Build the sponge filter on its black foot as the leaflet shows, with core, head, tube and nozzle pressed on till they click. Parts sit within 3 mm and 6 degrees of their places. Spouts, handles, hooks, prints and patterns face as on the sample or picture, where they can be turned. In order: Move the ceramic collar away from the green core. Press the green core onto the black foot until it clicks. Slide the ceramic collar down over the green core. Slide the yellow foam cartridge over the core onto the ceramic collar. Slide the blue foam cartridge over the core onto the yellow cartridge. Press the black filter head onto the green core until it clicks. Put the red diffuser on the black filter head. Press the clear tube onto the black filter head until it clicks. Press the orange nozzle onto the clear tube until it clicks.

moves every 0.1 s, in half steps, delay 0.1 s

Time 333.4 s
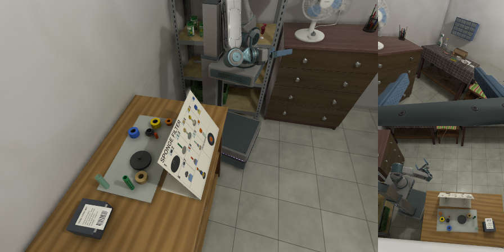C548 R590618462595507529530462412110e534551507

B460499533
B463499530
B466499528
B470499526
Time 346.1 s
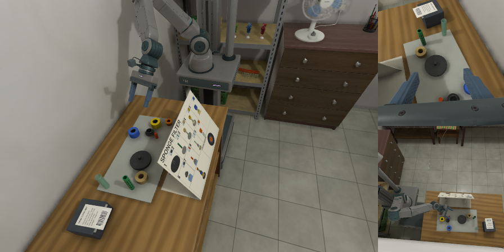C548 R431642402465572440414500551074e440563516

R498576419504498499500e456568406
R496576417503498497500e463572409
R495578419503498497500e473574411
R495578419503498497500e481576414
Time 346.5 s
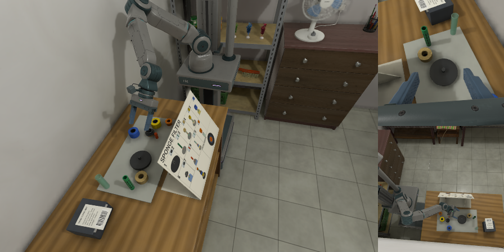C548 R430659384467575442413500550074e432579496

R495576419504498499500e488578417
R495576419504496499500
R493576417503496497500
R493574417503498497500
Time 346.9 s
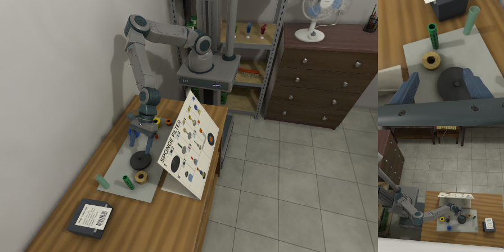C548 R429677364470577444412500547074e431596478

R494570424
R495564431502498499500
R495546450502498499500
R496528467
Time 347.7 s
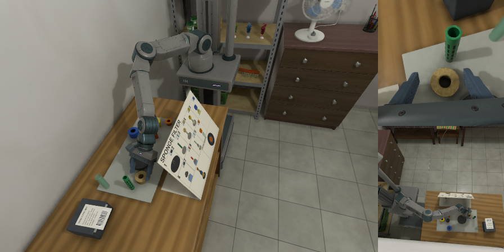C548 R427691350471578445411500546074e436613463

R500502500
R494514499
R491526502
R493534504
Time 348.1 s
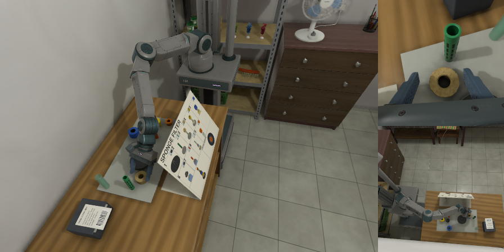C548 R426693350471578445411500546074e436615463

R497534503e494526499
R500522500
hold
hold
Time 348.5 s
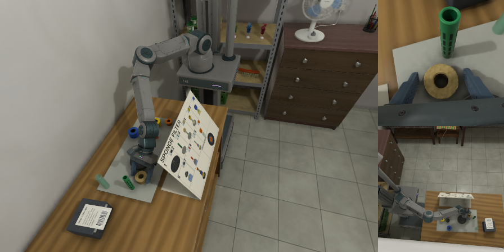C548 R426698350471578445411500546074e435619463

R503500500500500500475
hold
R500500500
hold
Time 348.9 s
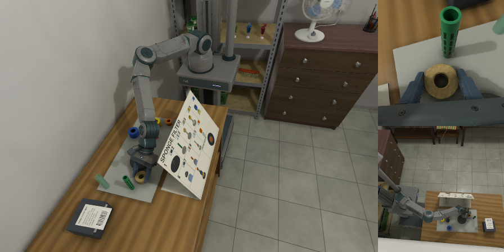C548 R426698350471578445411500546054e435618463

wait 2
R500486500
R497470503
R482460513
R461458525500502500500
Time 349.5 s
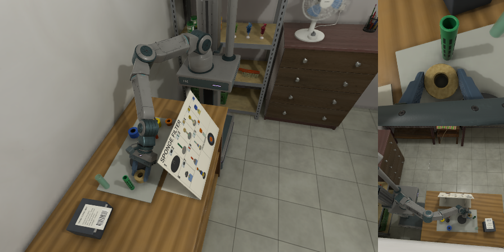C548 R425693351471578445411500546054e435615464

R435466541
R418478552500504500500
R410498557502506499500
R410514557
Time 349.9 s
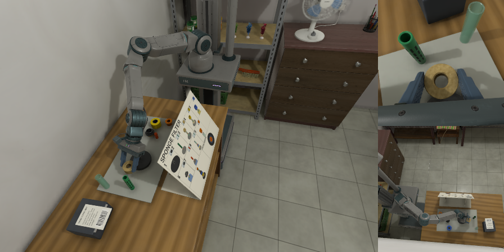C548 R406689363469579446413500550054e427611475

R417526551500504500500e465518545
R431530545
R456530529500504500500
R477528514
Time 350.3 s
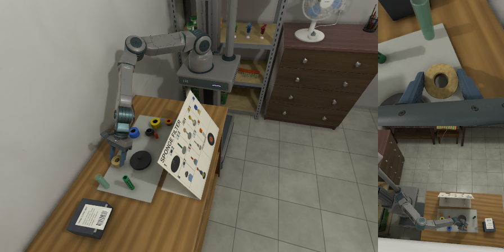C548 R393695371468578447414500552054e421615482

R494526505
R498518501
R500508500
R502502499
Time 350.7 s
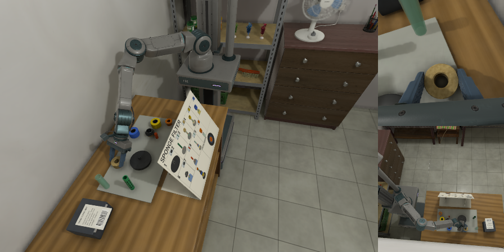C548 R392698371468578447414500552054e421617482

hold
hold
R502502499499500498520
hold
R500502500
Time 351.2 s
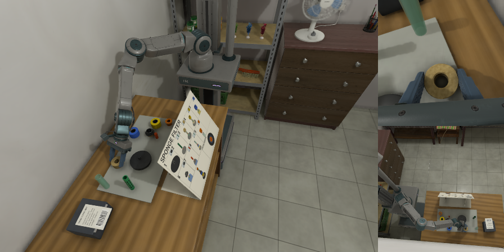C548 R393699371468578447415500552074e421617482

hold
R501494502
R501482502
R503462503
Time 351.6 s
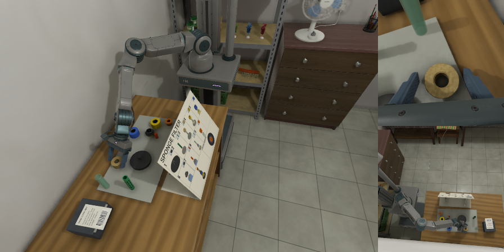C548 R393697371468578447415500552074e421616482

R505442506
R512430498
R520428483498498501500
R535438461495498504467
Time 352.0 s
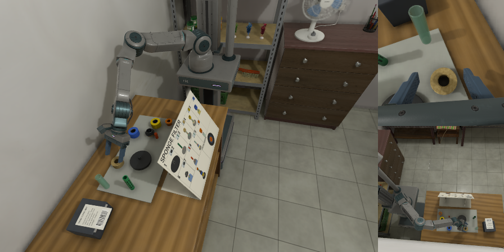C548 R395683370468578446414500551074e423607484

R545452442494498505500e525490464
R552462428494498505500
R553468422493498504500
R554468424493498504500
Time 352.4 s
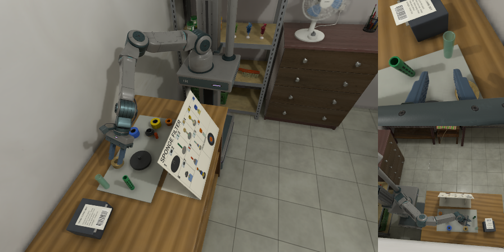C548 R406674356466574442413500550041e429606474

R551470427491500505500
R544478437491500505500
R533492452494498505500
R520506471
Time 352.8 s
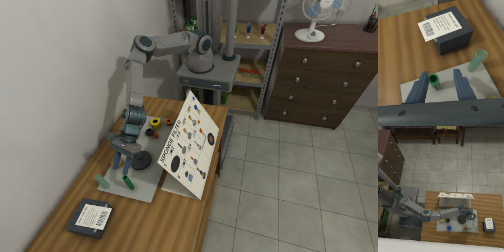C548 R416669342465570438413500549041e437608464

R508518485496500501500
R503518495
hold
hold
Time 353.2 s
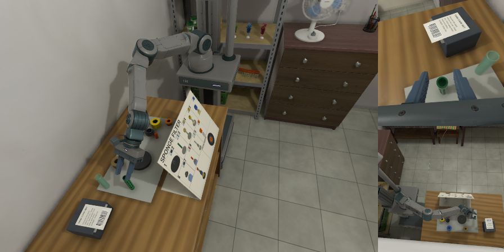C548 R417672340464568436413500549041e438610462

hold
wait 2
R497514497
R495528494
R495544491
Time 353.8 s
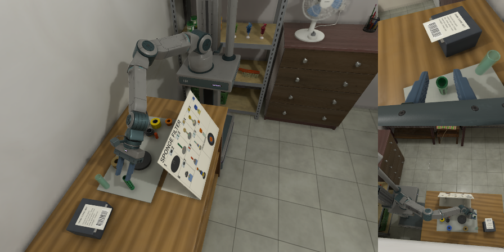C548 R416675340464568436413500549041e438612462

R496552493
R499548496
R499534498
R501516502
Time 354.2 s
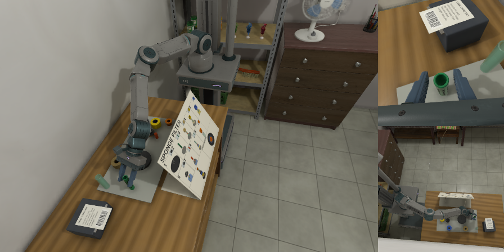C548 R416685338464568436413500549041e439618459

R501506502
hold
R500500500500500500472
hold
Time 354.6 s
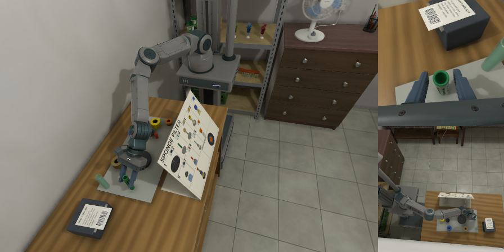C548 R416686338464568436413500549023e439618459

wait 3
R500500500500500500492
hold
hold
R500488500
R500474503e495490504
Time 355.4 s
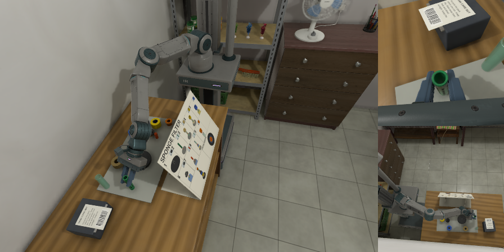C548 R416685338464568436413500549021e439618459

R500458510e490478513
R504452520
R510462544500502500500
R518478568500504500500
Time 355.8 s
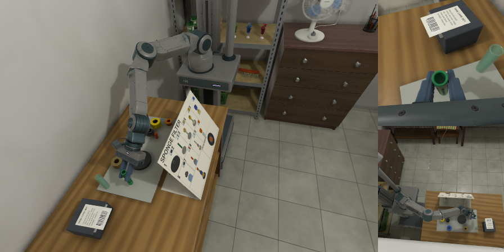C548 R417676343464568436413500550021e436610464

R520484587
R521486597500504500500e473440567
R522488601500506500500e475446567
R523490600e481448565
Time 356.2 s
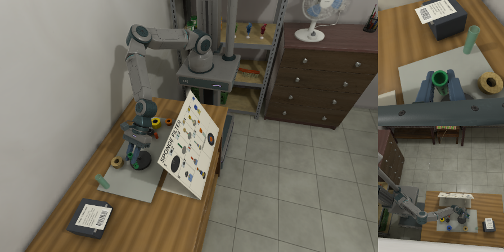C548 R422674364462568437415500552021e431597479

R524490592500504500500e487454560
R521492581e492462553
R516494560e495474538
R509494536500502500500e496484524
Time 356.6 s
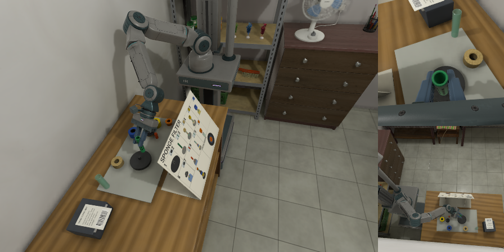C548 R427672381461568438416500554021e428588490

R503498516
R501500504
hold
hold
R493500488
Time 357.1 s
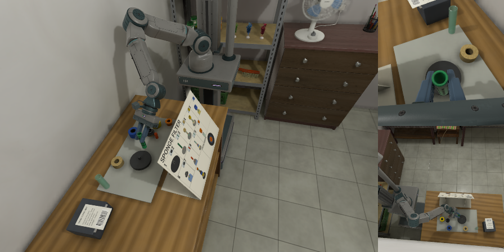C548 R427672383460568439416500555021e428587491

R485500476
R475502461
R470506455
R476516465
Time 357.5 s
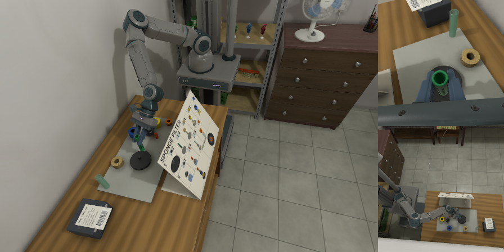C548 R423672377460568438416500555021e429590487

R487526482
R495526494500500500500
R499522498
R502518499
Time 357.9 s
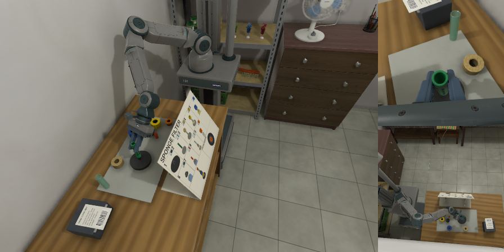C548 R420677373460568439416500555021e428595484

R501520502
R500520500
R500518500
hold
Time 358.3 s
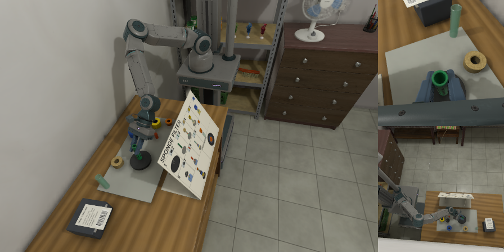C548 R420681373460568439416500555021e427597483

hold
R500504500
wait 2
R500514500502500499500e496512498
R499524498505500496500e495520494
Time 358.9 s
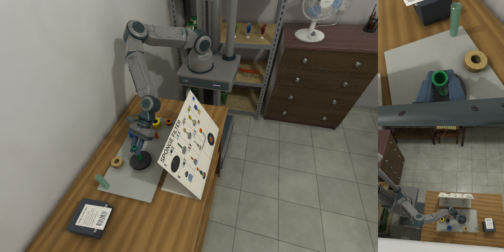C548 R420682373460568439416500555021e427598483

R499536498506500498500
R500544497507500499500
R500546497
hold
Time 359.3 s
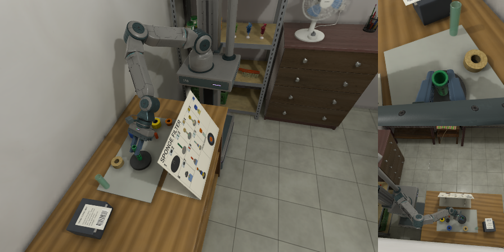C548 R420682373461569439416501555020e426599483

hold
R499536498
R500524500503500500500
R500514500
R500506500501500502515
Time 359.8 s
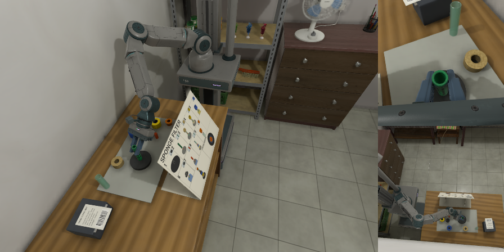C548 R420682373461569439416501555020e427598483

R500504500
hold
hold
R500496503
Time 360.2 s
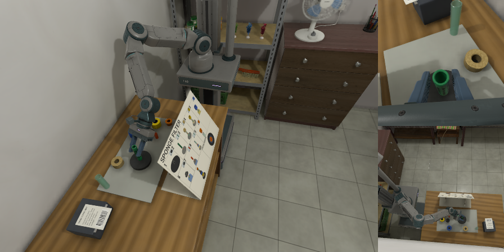C548 R420682373461569439416500554035e427599483

R505494512
R515492527
R528486547
R535480562498500501500
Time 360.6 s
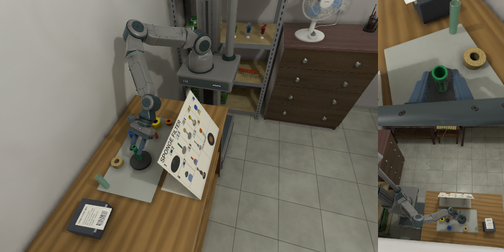C548 R422681377460569439416500555035e426595487

R522484567e490472547
R497494562500500500539e485482551
R457508551502498499500e479496553
R425520541
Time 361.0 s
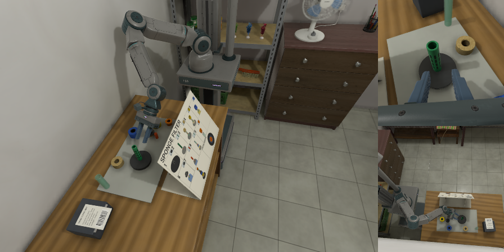C548 R424679391460568439416500554063e423591498

R409526521500496500500
R407530497502496499500
R417532463502496499500
R434530433500496500500
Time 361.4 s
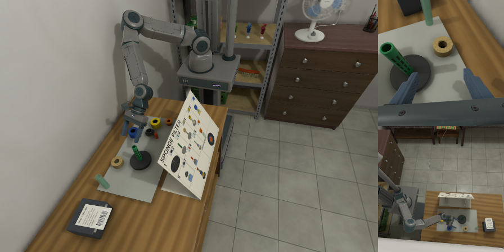C548 R405684394462569438415500552074e420596501

R452530418500496500500
R465524414
R478516435503498500500
R487510459
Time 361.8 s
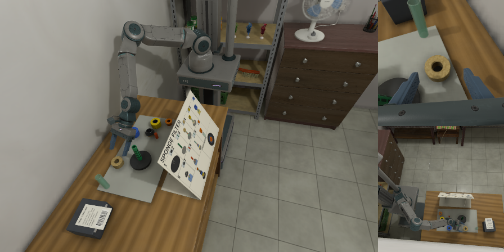C548 R395690377464569437413500550074e423603486

R495504481
hold
hold
hold
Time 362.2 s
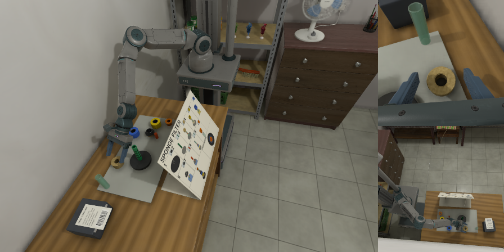C548 R393691373464569438413500550074e424604484

R499506496
R498516494
R498528491
R498536494
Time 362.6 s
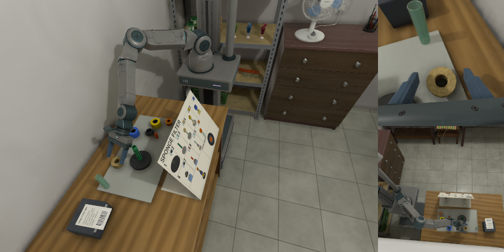C548 R393694372464569438413500550074e424607482

R499532496
R499522498
hold
hold
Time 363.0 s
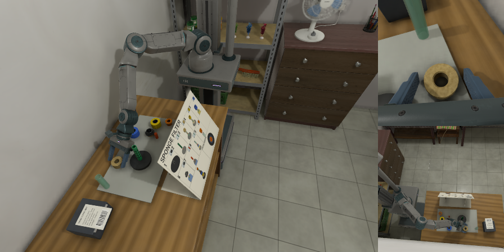C548 R393699371464569438413500550074e423611481

hold
R500500500500500500476
hold
hold
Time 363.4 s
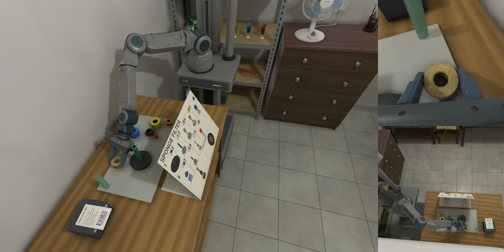C548 R393699371464569438413500550054e423611481

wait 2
R503500500500500500496
hold
R500500500
hold
R500494500
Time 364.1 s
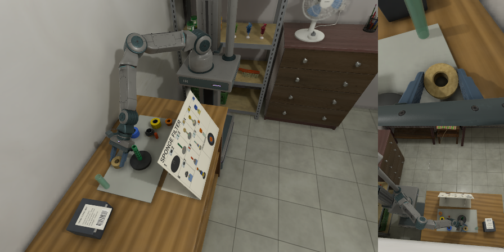C548 R393699371464569438413500550054e423611481

R500482500
R502464509e498476517
R506444523e497456531
R509428542e502434543
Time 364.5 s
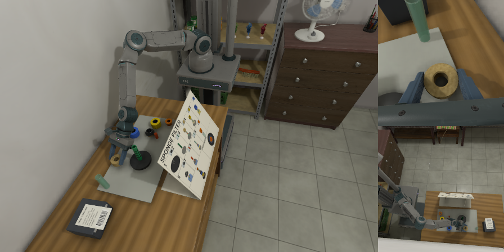C548 R393692374464569438413500550054e423605485

R516424557499502498500
R521424569
R519424573500502500500
R524426566
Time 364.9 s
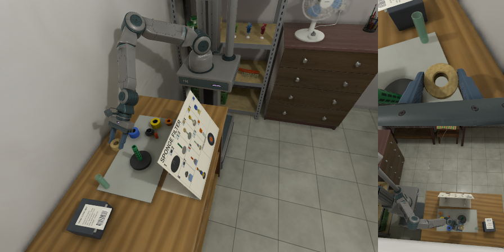C548 R397675388463569438414500551054e425588498

R532430557500502500500
R541442536500504500500
R546458508
R554480474502504499500
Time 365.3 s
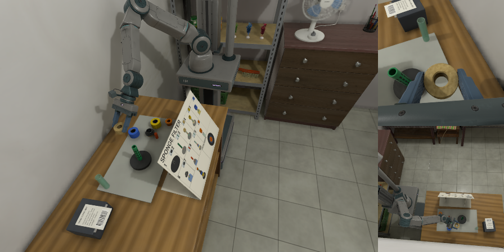C548 R406663396462569438415500553054e432575505

R559500443e509512448
R558514429500502500500
R551522427498502501500
R540518441
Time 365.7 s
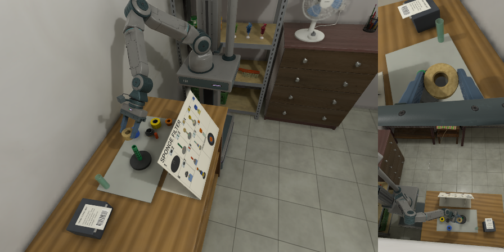C548 R418665382461569439416500554054e434579492

R526512460
R515506480500500500500
R505502493
hold
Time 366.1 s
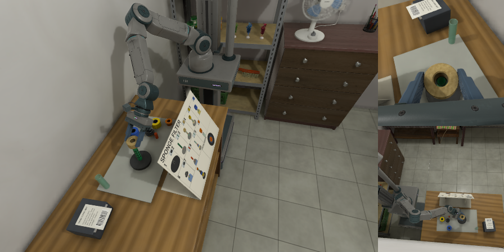C548 R422667376460569439416500555054e435582486

hold
R500500500
R499504496
R495510491
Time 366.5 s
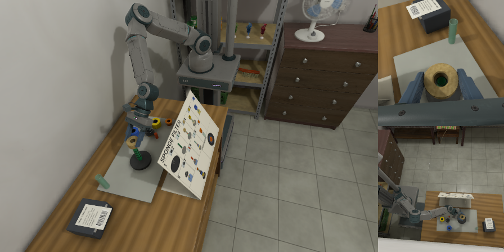C548 R421667376461569439416500555054e435583486

R494524489
R496538493
R500554497
R500568500e477550485
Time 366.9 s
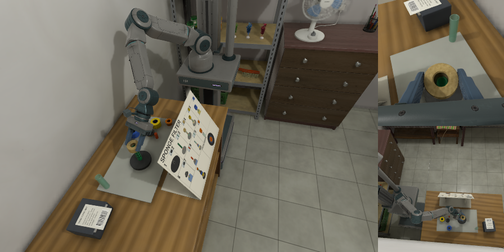C548 R420675374460569440416500555054e433588483

R500578500e474560485
R500578500
R502566499
R502548499
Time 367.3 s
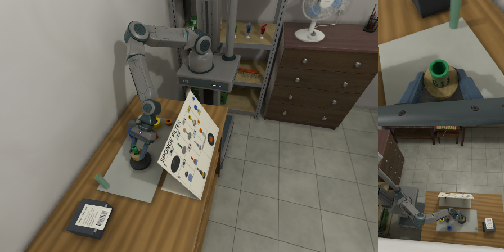C548 R420691374460569440416500555054e428600480

R500528500
hold
hold
R500504500500500500514
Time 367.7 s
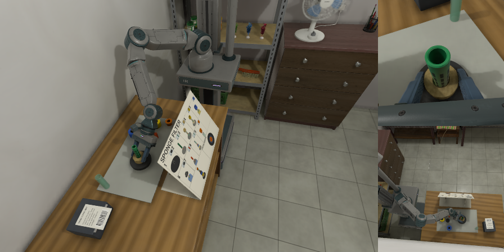C548 R420694374461569440416500555054e427603479

hold
hold
R500498500
R501496502
